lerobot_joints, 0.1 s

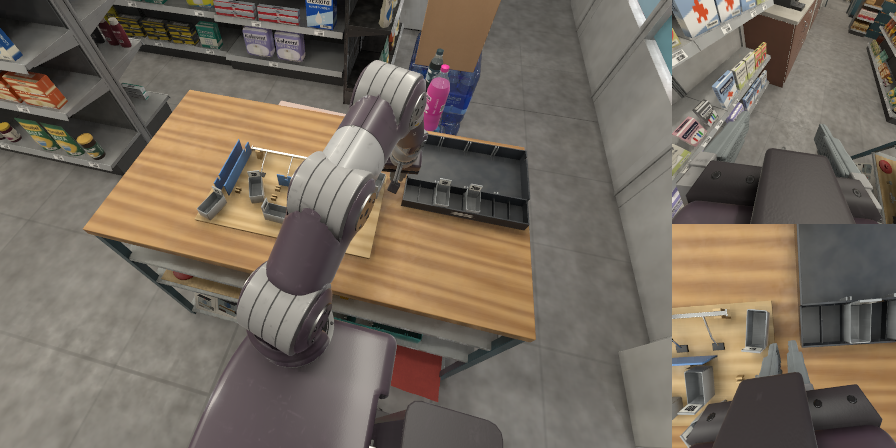R joints 105 52 12 83 22 16 -42, -53 -705 986, 2 -32 -95, -99 -12 2, 14. L joints 64 -5 37 133 -60 -52 14, 336 410 1183, 85 19 -50, 21 -98 0, 94. Torso joints 850. Base. Head -75 58. Camera -44 -68 1711, 14 -51 -85, -97 -26 0
{"right_j1.pos": 104.7, "right_j2.pos": 52.5, "right_j3.pos": 11.7, "right_j4.pos": 83.2, "right_j5.pos": 21.8, "right_j6.pos": 15.9, "right_j7.pos": -42.1, "right_grip.pos": 15, "left_j1.pos": 64.2, "left_j2.pos": -5.3, "left_j3.pos": 37.3, "left_j4.pos": 133.3, "left_j5.pos": -60.2, "left_j6.pos": -51.9, "left_j7.pos": 14.5, "left_grip.pos": 100, "t1.pos": 849.6, "forward.pos": 0.0, "left.pos": 0.0, "turn_left.pos": 0.0, "pan.pos": -75.1, "tilt.pos": 58.1}

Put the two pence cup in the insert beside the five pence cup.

{"right_j1.pos": 98.6, "right_j2.pos": 49.3, "right_j3.pos": 13.6, "right_j4.pos": 87.8, "right_j5.pos": 22.5, "right_j6.pos": 12.8, "right_j7.pos": -39.0, "right_grip.pos": 15, "left_j1.pos": 64.2, "left_j2.pos": -5.2, "left_j3.pos": 37.2, "left_j4.pos": 133.2, "left_j5.pos": -60.3, "left_j6.pos": -51.9, "left_j7.pos": 14.6, "left_grip.pos": 100, "t1.pos": 849.6, "forward.pos": 0.0, "left.pos": 0.0, "turn_left.pos": 0.0, "pan.pos": -75.1, "tilt.pos": 58.1}
